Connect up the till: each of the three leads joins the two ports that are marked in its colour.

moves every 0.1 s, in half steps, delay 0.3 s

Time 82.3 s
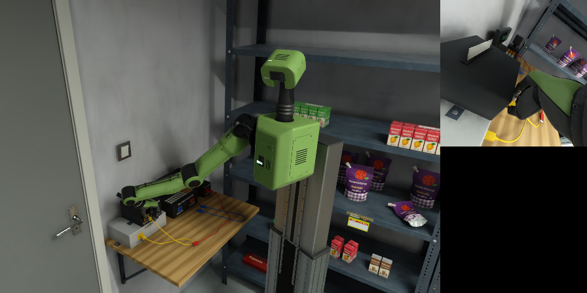C522 R418731588500600508562494579008t514537624i522562626m503559626r487555623e472665573

hold
R507500498
hold
hold
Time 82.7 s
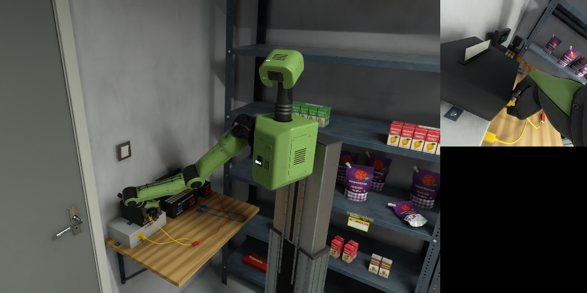C522 R419731588498599510562494579008t516536625i522561626m504558625r487554622e474667575

R502498499
R500498500i498484494m500492497r500497499
R500498502t501516494i498489496m500497498r500501499
Rt500501498i499500498m500504499r500509500
Rt500492500i499507499m500510500r501512499
Rt500490500i499508499m501510500r501513499
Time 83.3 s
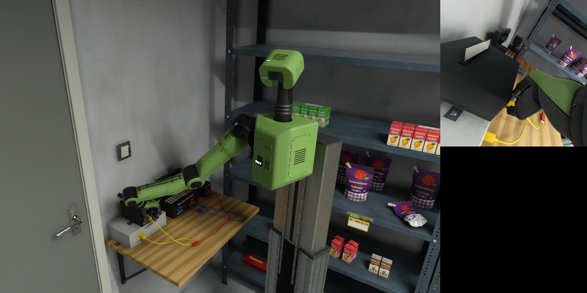C522 R419731588498600510561494579008t515536625i522560626m504557625r487554622e474667575

Rt500490500i499507500m501508501r500507500
Rt500496500i500503500m500503500r500503500
hold
R500498498500498500500t500497500i500503500m500504500r500504500
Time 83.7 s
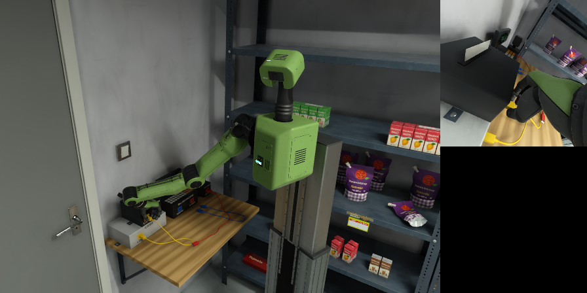C522 R419731588498600510562494578021t515529624i521566625m504566625r488565621e474667575

R505488497502490509500
R509476496504482517500m500503500
R514470495504478526500
R516470496503480528500
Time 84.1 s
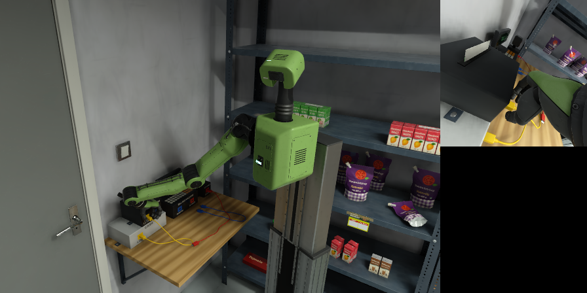C522 R419730588498600510561494579030t515525624i521569625m504569625r487569622e474667575

R521470491503482530500
R524466485501482529500
R532462479499482529500
R537462476496482526500
